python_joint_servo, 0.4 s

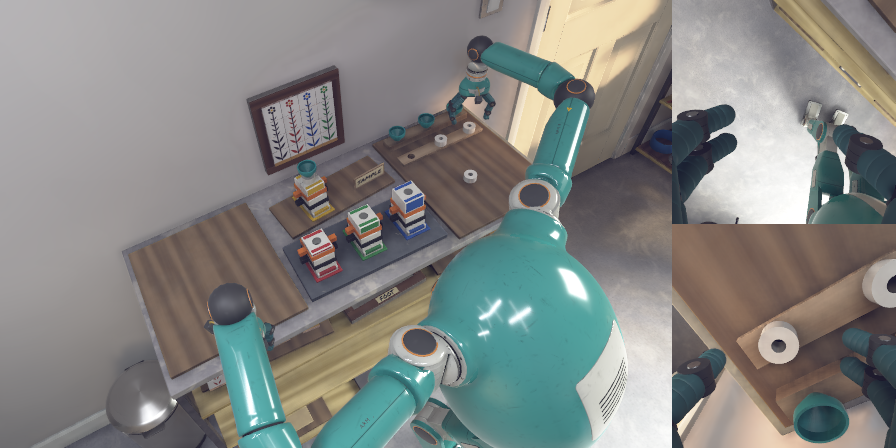R joints 112 108 -87 78 106 -90 -47, 448 -596 84, 0 0 -100, 75 67 0, 84, tips 0 -52 145, 12 50 147, -12 50 147. L joints 112 121 -60 120 -62 104 -42, 339 416 181, 0 0 -100, 28 -96 0, 70, tips 0 45 145, 12 -43 147, -12 -43 147. Torso joints 375. Base. Camera -110 590 1117, 46 -45 -77, -76 -64 -8
right.servo_j([1.954, 1.893, -1.521, 1.368, 1.846, -1.574, -0.822])
right.gripper.move(0.084)
right.move_thumb(0.000, -0.052, 0.145)
right.move_index(0.012, 0.050, 0.147)
right.move_middle(-0.012, 0.050, 0.147)
left.servo_j([1.960, 2.116, -1.054, 2.097, -1.074, 1.815, -0.738])
left.gripper.move(0.070)
left.move_thumb(0.000, 0.045, 0.145)
left.move_index(0.012, -0.043, 0.147)
left.move_middle(-0.012, -0.043, 0.147)
torso.move(0.375)
base.move(0.000, 0.000, 0.000)

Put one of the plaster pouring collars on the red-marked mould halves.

right.servo_j([1.913, 1.879, -1.543, 1.332, 1.861, -1.521, -0.878])
right.gripper.move(0.085)
left.gripper.move(0.071)
left.move_thumb(0.000, 0.046, 0.145)
